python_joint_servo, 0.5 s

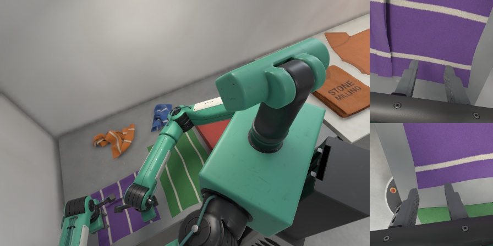R joints 61 -16 -91 88 -119 96 45, 345 248 66, 1 0 -100, 84 -54 1, 38. L joints 64 69 -84 112 74 -77 -78, 493 380 63, 0 0 -100, -84 55 0, 39. Torso joints 691. Base. Camera 51 301 957, 37 -46 -80, -85 -53 -9
right.servo_j([1.065, -0.281, -1.584, 1.529, -2.077, 1.672, 0.784])
right.gripper.move(0.038)
left.servo_j([1.120, 1.197, -1.460, 1.953, 1.290, -1.346, -1.370])
left.gripper.move(0.039)
torso.move(0.691)
base.move(0.000, 0.000, 0.000)

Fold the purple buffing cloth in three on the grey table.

right.servo_j([1.065, -0.282, -1.584, 1.528, -2.077, 1.672, 0.785])
left.servo_j([1.127, 0.987, -1.448, 1.919, 1.246, -1.420, -1.208])
